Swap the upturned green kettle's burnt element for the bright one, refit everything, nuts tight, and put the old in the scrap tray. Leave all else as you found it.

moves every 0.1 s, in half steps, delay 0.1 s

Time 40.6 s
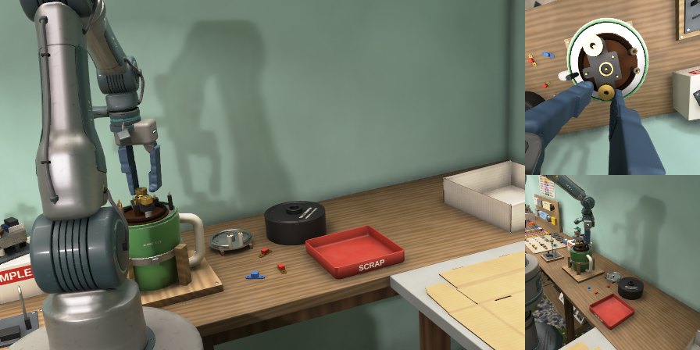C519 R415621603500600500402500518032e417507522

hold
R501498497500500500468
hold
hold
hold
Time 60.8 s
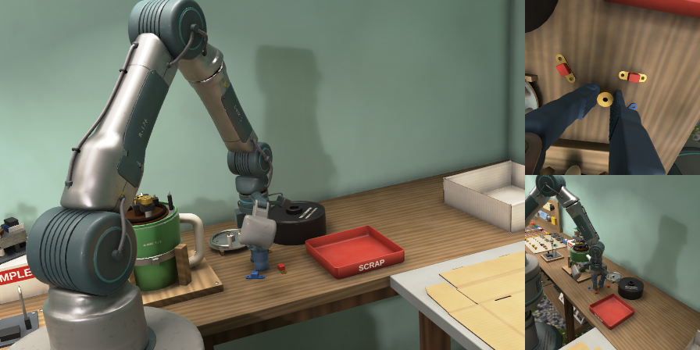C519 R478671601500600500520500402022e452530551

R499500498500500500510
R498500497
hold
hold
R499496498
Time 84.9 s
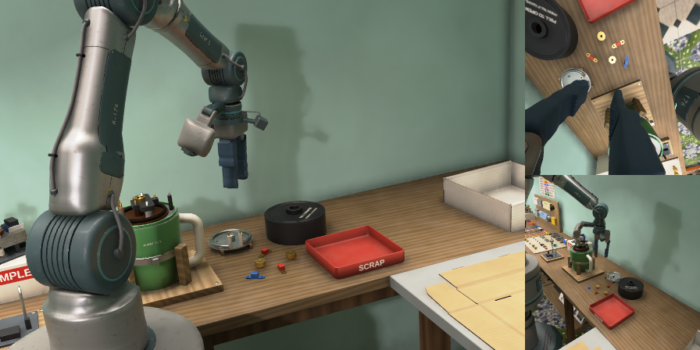C519 R463621605495600498459496409039e436512531

R367452487492572505500
R364462486492568505500
R364474486493562504500
R367486487493554504500
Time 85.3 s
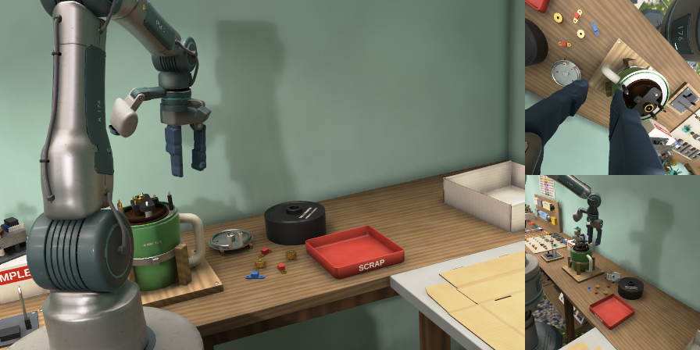C519 R436612603491599496420490441039e426507522

R384502488495542503500
R416520491497526502500
R452530495498514504500
R479526497
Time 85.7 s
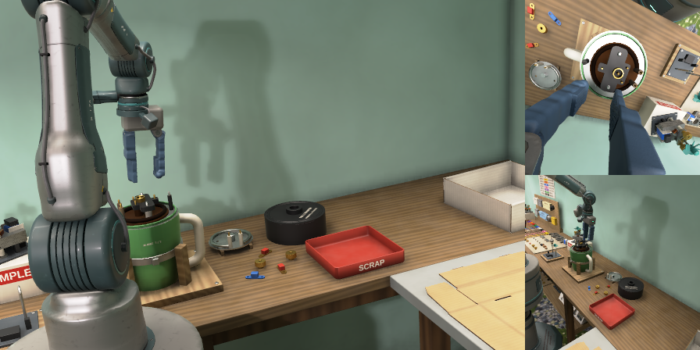C519 R415614601489599496407488465039e419506519

R494516499
hold
R501500497500500500500
hold
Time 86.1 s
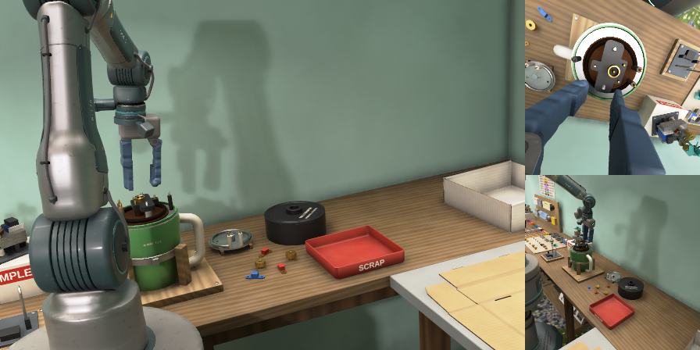C519 R413617601488599495407487466039e419506521

hold
R499508498
R499518498
R498524497
R501524497
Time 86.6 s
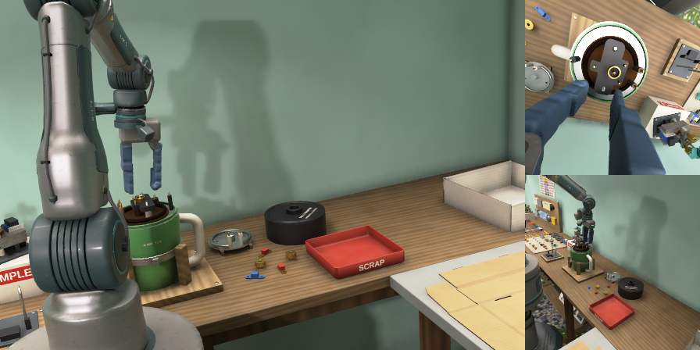C519 R413620601488599495407487466039e419507522

R503518498
R503512498
hold
R502500499
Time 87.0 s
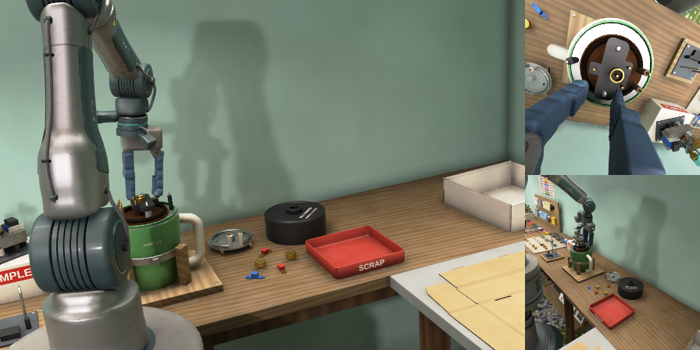C519 R413624601488599495407487466039e419508524

hold
R501498497502500499461
hold
hold
hold
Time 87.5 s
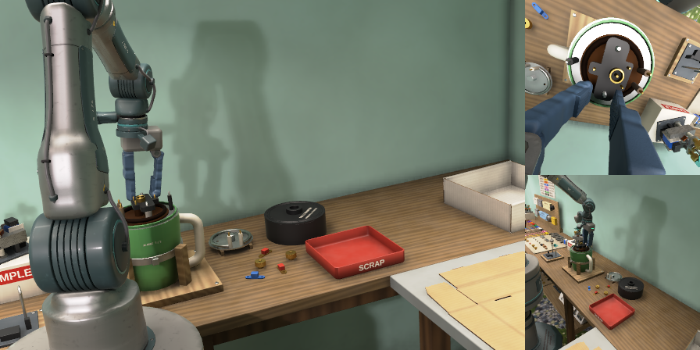C519 R414624601488599496407488466029e419508524

hold
hold
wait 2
R500488500
R500478500
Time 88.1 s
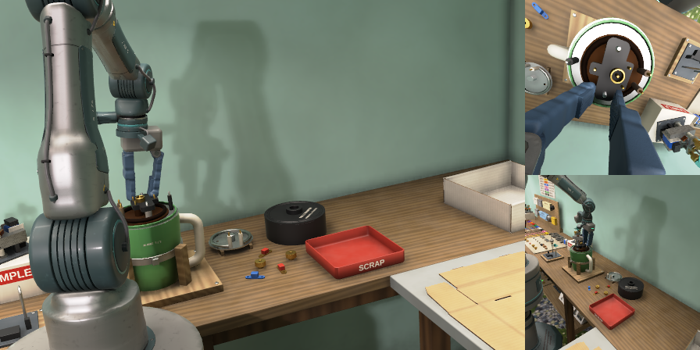C519 R414624601488599496407487466028e419507524

R501468497
R502462496500502500500
R515452493500506500500
R532448491500510500500
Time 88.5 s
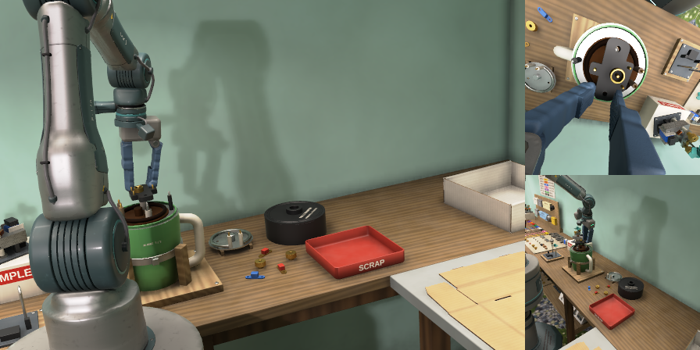C519 R414617601488599496406488467028e419506521

R569458482500520500500
R601478472498530501500
R621502466500538500500
R625522466499544498500
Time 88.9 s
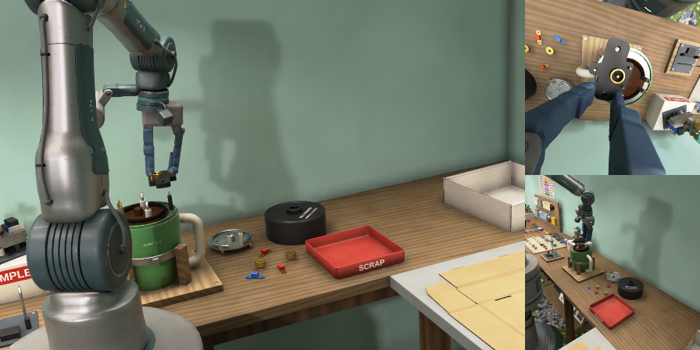C519 R430610597486599498402486483028e422505515

R623540467499550498500
R622554468499556498500
R616566470501558497500
R610576471500558496500
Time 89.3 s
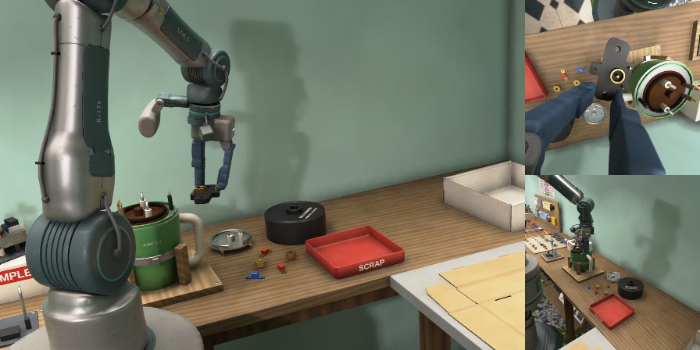C519 R456619591486599503403486520028e429505515

R600588475498556497500
R591598476499556498500
R579608479501552497500
R564614481501548497500
